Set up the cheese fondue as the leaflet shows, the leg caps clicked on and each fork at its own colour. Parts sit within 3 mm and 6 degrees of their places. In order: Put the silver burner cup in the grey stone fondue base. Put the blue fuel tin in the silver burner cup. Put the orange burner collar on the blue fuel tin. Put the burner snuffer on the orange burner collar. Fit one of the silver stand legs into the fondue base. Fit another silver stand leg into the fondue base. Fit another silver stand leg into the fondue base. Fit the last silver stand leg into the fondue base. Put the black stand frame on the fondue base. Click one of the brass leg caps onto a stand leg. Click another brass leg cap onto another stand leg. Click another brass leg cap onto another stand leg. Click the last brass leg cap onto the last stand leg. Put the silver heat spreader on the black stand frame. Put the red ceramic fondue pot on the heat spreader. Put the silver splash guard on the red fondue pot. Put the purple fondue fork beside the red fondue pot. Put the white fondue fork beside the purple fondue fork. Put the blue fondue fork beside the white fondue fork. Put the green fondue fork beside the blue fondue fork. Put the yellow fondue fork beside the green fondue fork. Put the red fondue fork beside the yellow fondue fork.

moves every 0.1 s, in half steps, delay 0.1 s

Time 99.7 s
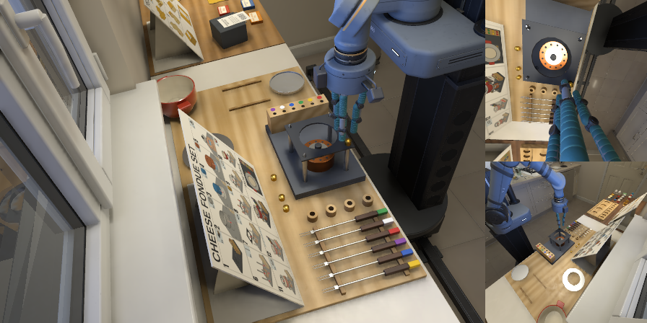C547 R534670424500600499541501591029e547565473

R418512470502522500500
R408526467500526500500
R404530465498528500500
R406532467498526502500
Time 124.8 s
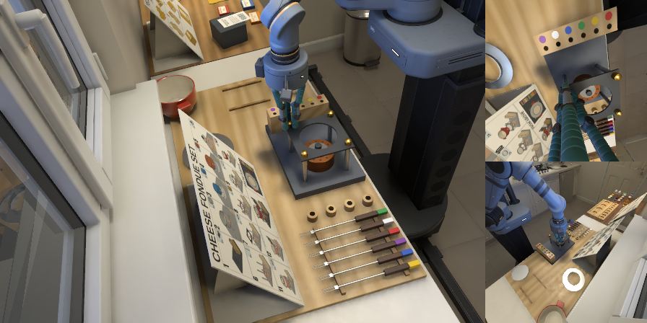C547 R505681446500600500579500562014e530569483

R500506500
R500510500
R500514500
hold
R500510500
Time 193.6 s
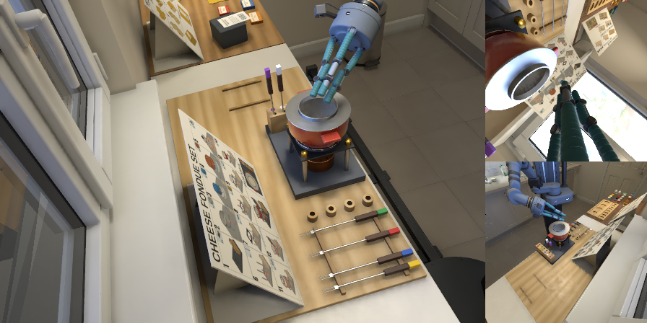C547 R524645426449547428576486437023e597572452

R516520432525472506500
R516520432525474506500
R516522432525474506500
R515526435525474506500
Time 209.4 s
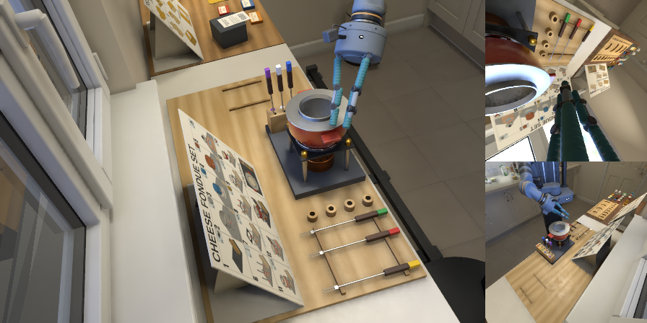C547 R532655412471570434595511470023e595566442

R500534451526474507500
R501538453526472507500
R500540455525474506500
R499542458525474506500
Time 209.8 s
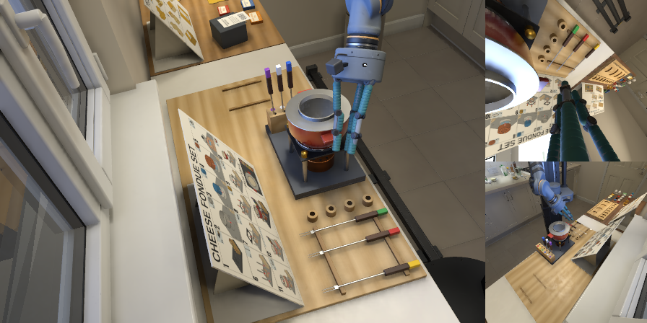C547 R532663401480580444598519493023e591565433

R500546460525474506500
R501548462526474507500
R499550467526474507500
R499552471525474506500
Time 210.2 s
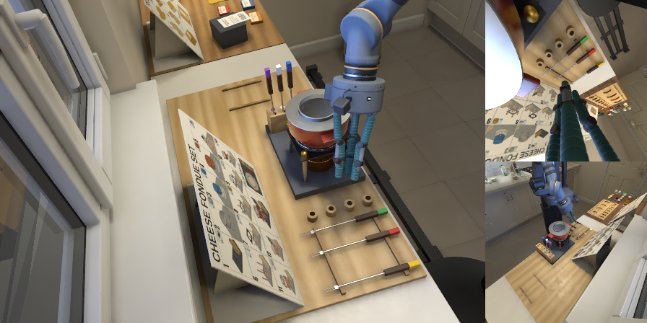C547 R532673392486589457596523517023e585566424

R500556473525474506500
R500556478526474507500e473520455
R500556482526474507500
R500556487526474507500
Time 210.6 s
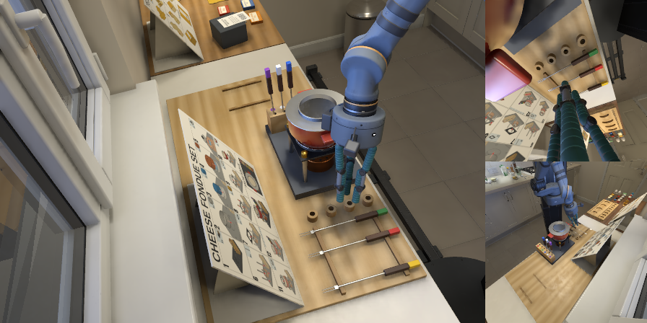C547 R532686387489596473589522540023e577569415

R498556492526474507500
R499552494526474507500
R501542497525474506500e466514450
R500532500523476506500e476512456
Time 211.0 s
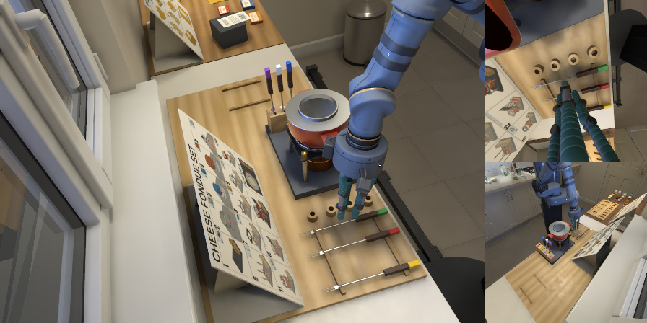C547 R532698385488599489578516561023e569573404

R500522500514486506500
R500514500505496502500
R499504503
hold
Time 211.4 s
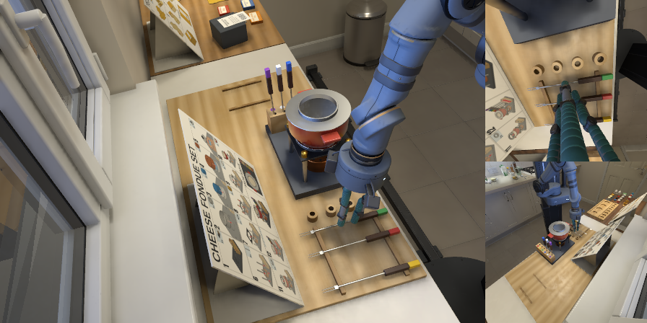C547 R532702385487599497572512569023e565576398

hold
hold
hold
R501508502
R501516502
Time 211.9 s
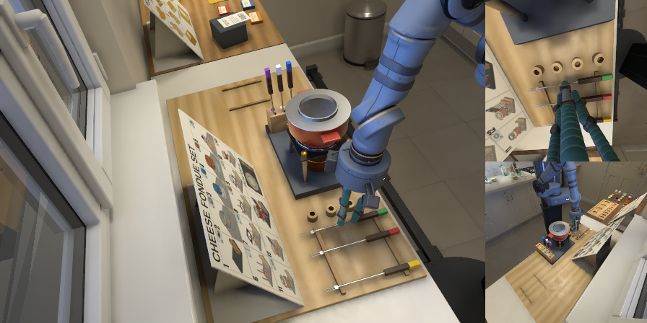C547 R532702385487599497572512569023e565576398

R501526502
R501532502
R500528500
R500520500
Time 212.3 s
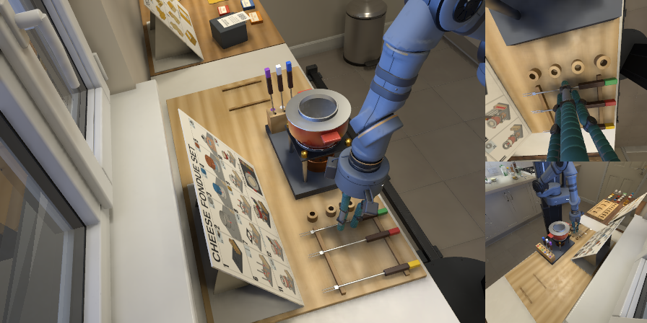C547 R532708385487599497572512569023e563580397

hold
R500502500
hold
hold
R500500500500500500477
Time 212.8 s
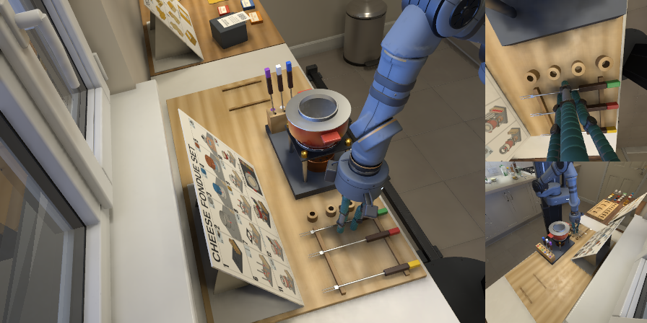C547 R532710385487599497572512569023e562582397

hold
hold
hold
hold
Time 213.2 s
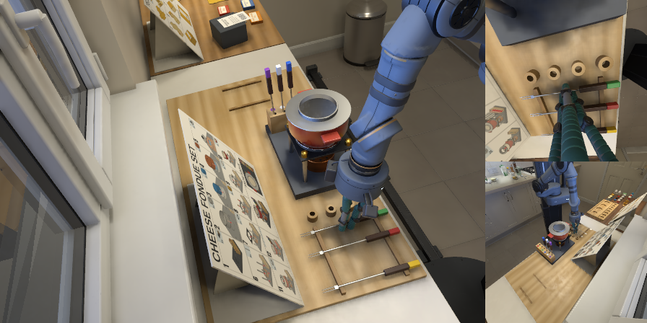C547 R532710385487599497572512569010e562582397

hold
hold
hold
hold
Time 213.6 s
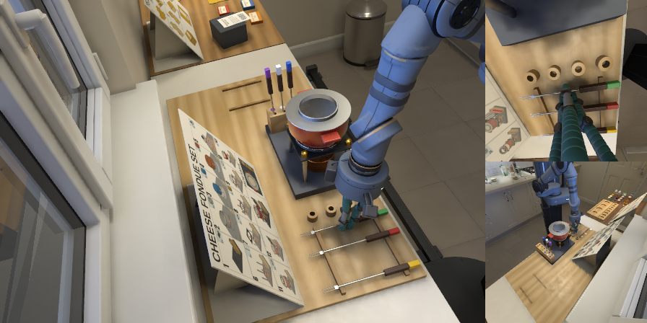C547 R532710385487599497572512569008e562582397

hold
R501486502
R501472502500502500500
R500464500495508498500e504468513
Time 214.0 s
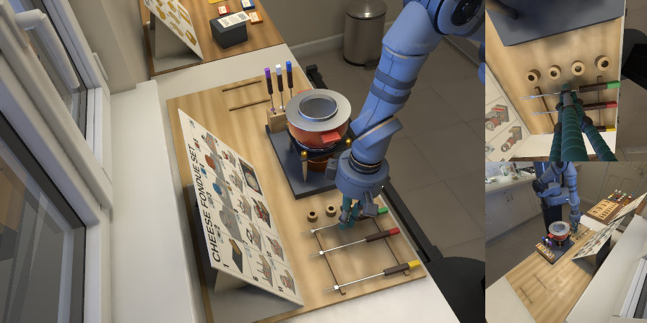C547 R532708386486599497572512568008e563581397

R500460500487514495500e513470527
R498456501482518495500e524472539
R500446500478522495500
R501436502474526493500
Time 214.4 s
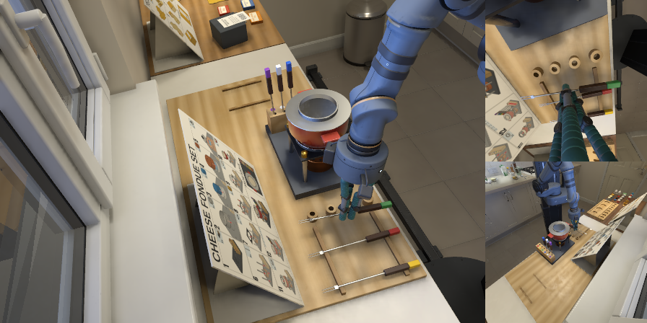C547 R532698386488599488580517558008e566575402

R499432503472526494500
R498432505472526494500
R499432507474526493500
R500434509474526493500
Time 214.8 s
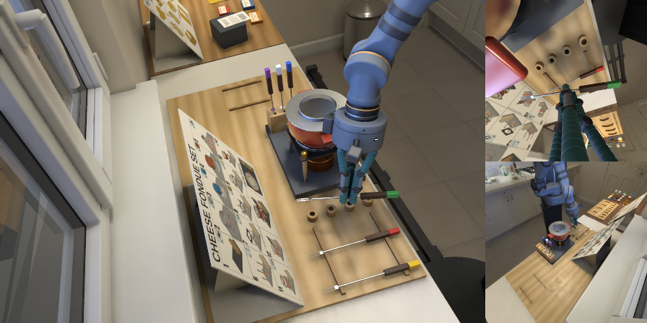C547 R532683386488595471590523537008e577569413

R500436513474526493500
R499436516474526493500
R500436518474528493500
R499436521474526493500
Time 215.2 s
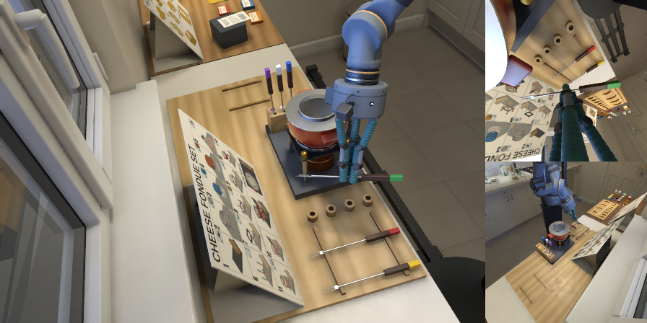C547 R532669389485588456596523513008e585564421

R498438523474526493500
R497440526474526493500
R499442530474526493500
R499442534474526493500
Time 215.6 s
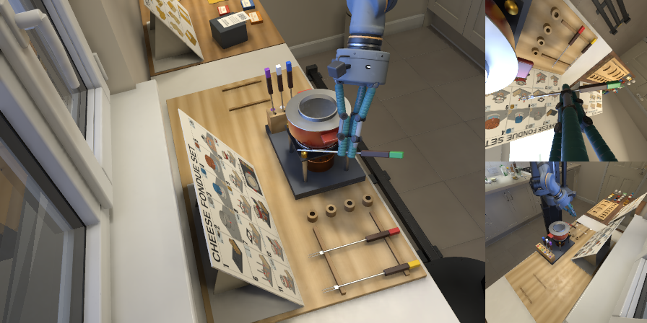C547 R532655395479579443598519489008e593561428

R499446538474526493500
R498448541475526494500
R497452544475526494500
R497456548474526493500
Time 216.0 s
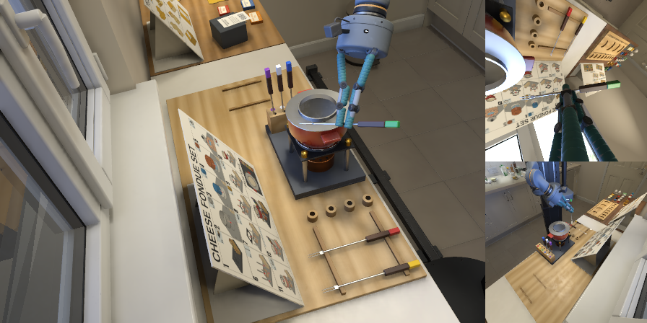C547 R531643403469569434594510467008e599560434

R497460553474526493500
R497466557475526494500
R497472557475526494500
R496476560474526493500
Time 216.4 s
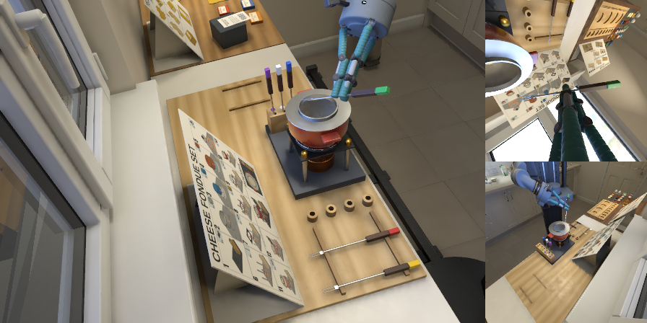C547 R531634415459557429585497448008e603561440

R493480563474526493500
R494486565475528494500e513522540
R495492567475528494500
R497496566475528494500
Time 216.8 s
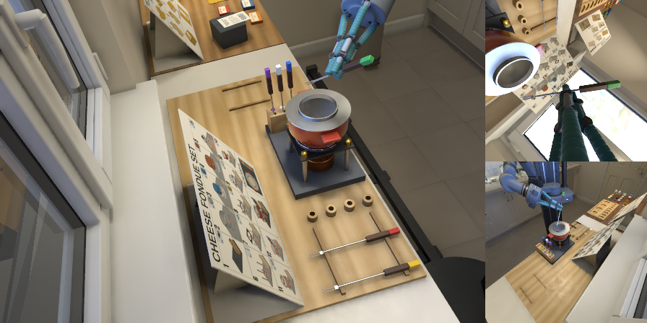C547 R530630429447545428573481434008e605564448

R492504566475528494500
R490510565475526494500
R490512565475526494500
R492516564477528494500
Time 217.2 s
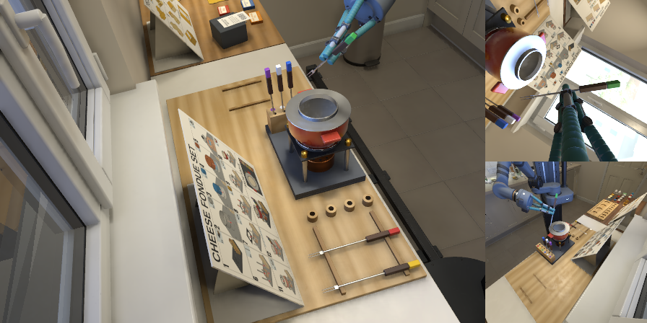C547 R528631444434534433558465426008e606570457

R491522563477528494500
R488526562475528494500
R486530558475526494500
R485536556476526492500
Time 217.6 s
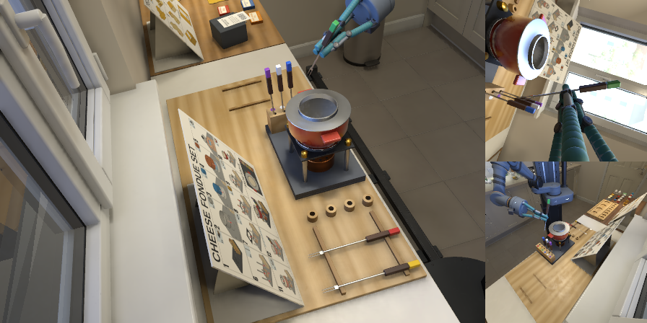C547 R526636458423525441540448425008e606576466

R485540552476528492500
R485544547477528494500
R483548542477528494500
R480552537476528492500
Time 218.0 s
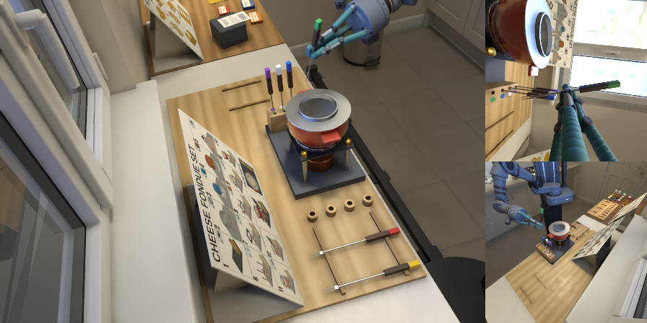C547 R523645469413519454523432430008e605584473

R480552528476528492500e487534513
R481550520476528492500e486530507
R485540510476528492500e482520500
R487532504479524493500
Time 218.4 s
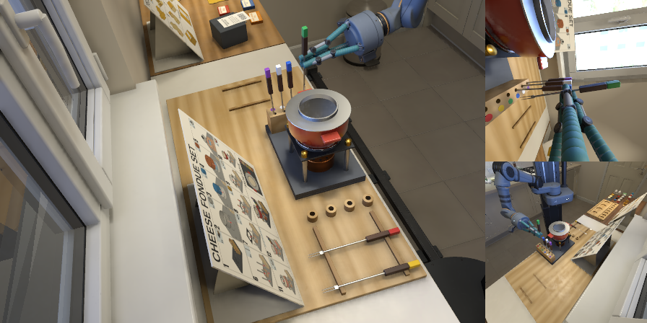C547 R518656475406516469506419442008e601591476

R489520501487514495500
R495512498
hold
R499500498
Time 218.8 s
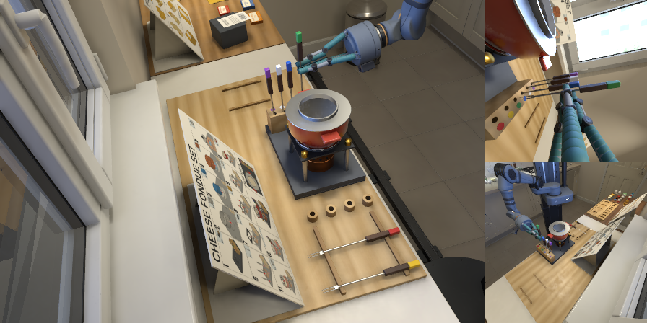C547 R517660476404516476499414449008e598594476

hold
hold
hold
R501502502
R501506502
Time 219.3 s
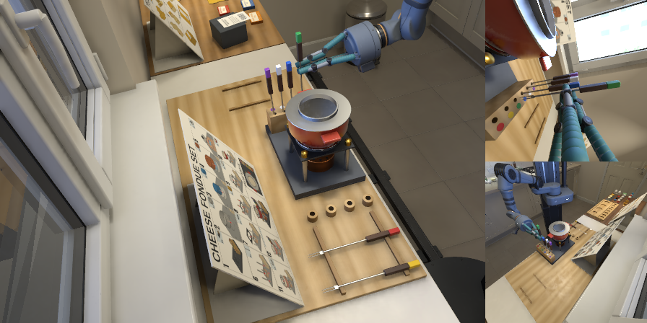C547 R516660475404516476499414448007e598594476

R500512500501500502500
R502518499
R502524499
R500532500
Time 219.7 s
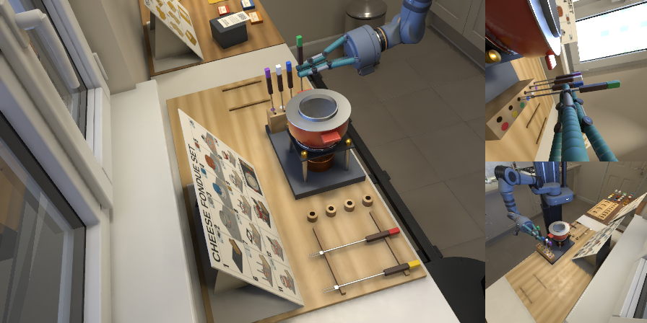C547 R517663475404515476500415448008e598596477

R500538500
R500542500
R500544500
R500544500
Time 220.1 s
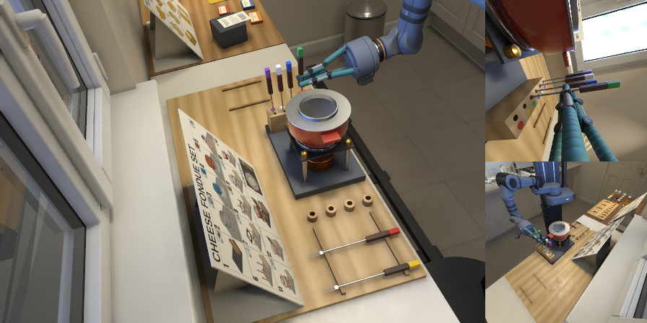C547 R517672475404515476500415448008e596603480

R500538500
R497526499
R497516499
R500508500
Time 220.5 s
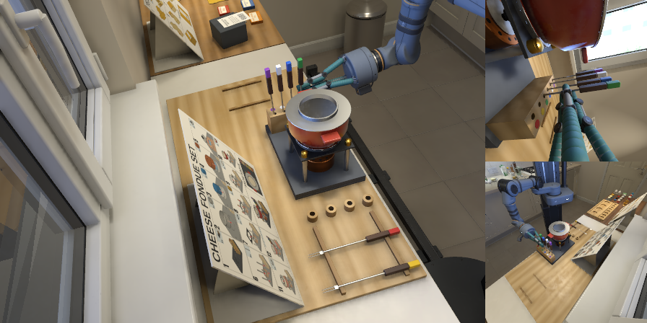C547 R516679475404515476500415448007e594611482

hold
hold
R500500500500500500515
hold
hold
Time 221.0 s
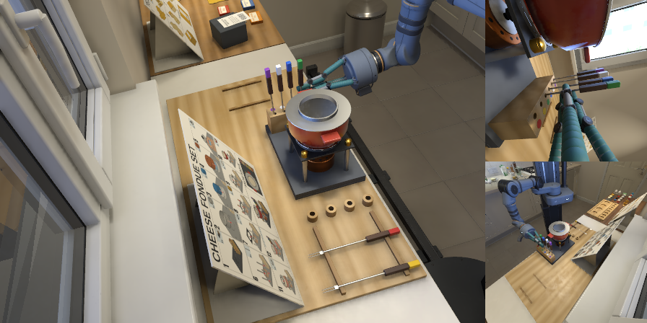C547 R516680475404515476499415448010e594612482

hold
hold
hold
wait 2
R513498505
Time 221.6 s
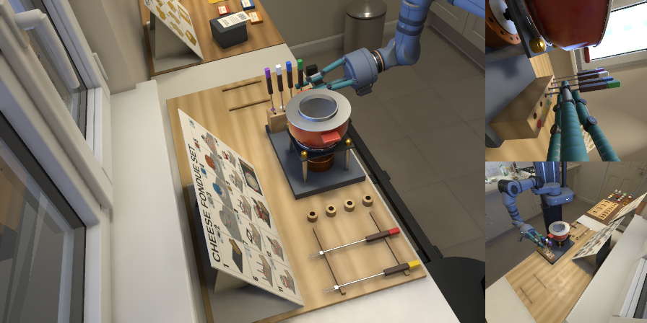C547 R516680475404515476499415448023e594611482

R527496509
R543492515
R551490513
R540482509510490502500
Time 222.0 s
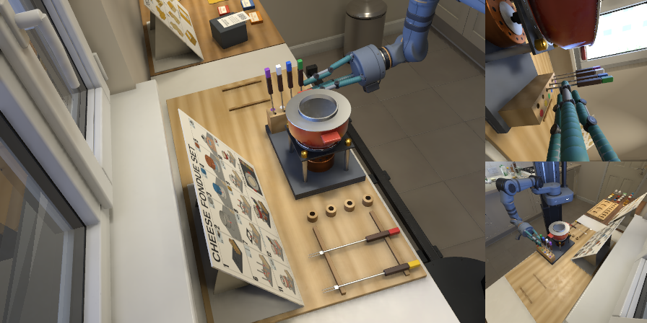C547 R523678478404515477499415448023e599610483

R520472499521478505500
R512456492526472507500e522470491
R515444486526472507500
R521438474525472506500
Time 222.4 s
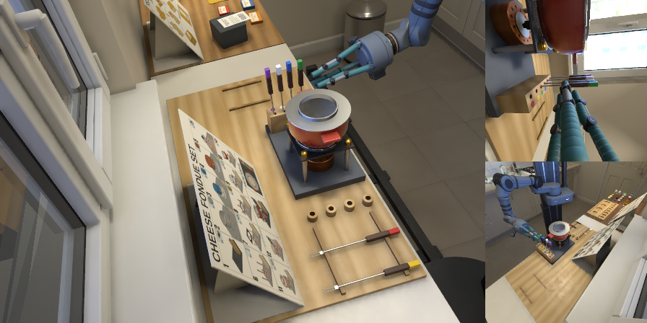C547 R528671477408517464511424436023e606606484

R520442463525472506500e503444487
R516450452524472508500e498448483
R514456446524474508500e501458475
R515462439524472508500
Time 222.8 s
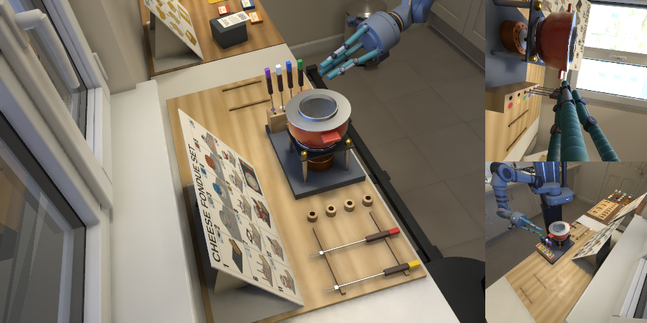C547 R533659468416521450528438427023e608594480

R516470432523472506500
R510478430523472506500
R510484430523472506500
R510488430523472506500
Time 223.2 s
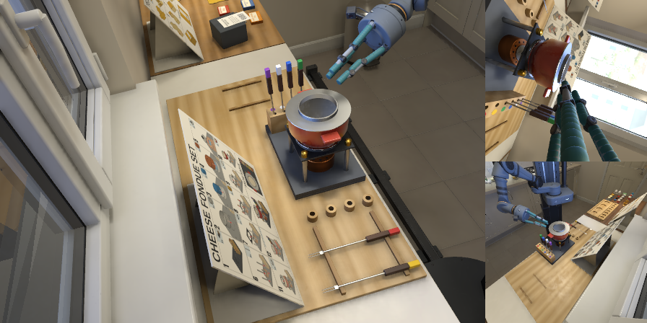C547 R535653453426528439546454424023e607584472

R509492429526472507500
R507496428526472507500
R507500428523472506500
R507504428525472506500
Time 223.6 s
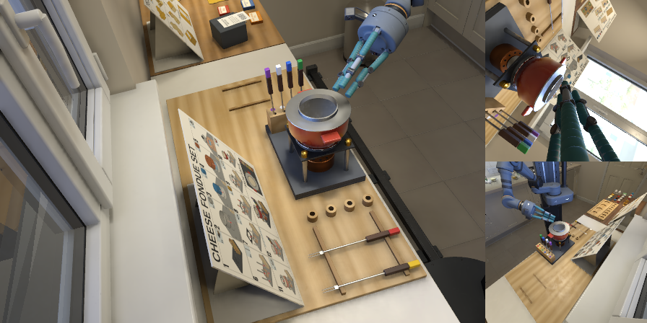C547 R537651438438538431563472428023e605576464

R507506428525472506500
R505506428525474506500e490478452
R505508428525474506500e491480451
R506512430525474506500
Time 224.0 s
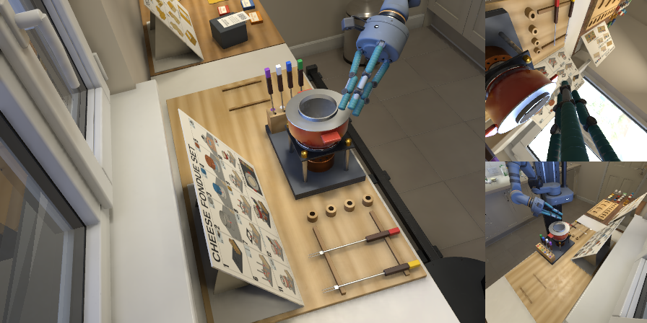C547 R538653422450549428578488438023e602570453

R506514430525472506500
R504516431523472506500
R502518432525474506500
R503518434525474506500
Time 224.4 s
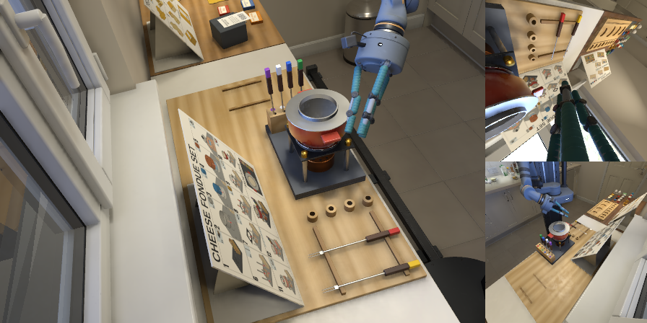C547 R540656406463561430589502455023e599565443

R505520433525474506500
R503524434525474506500
R503526434526474507500
R501526435526474507500
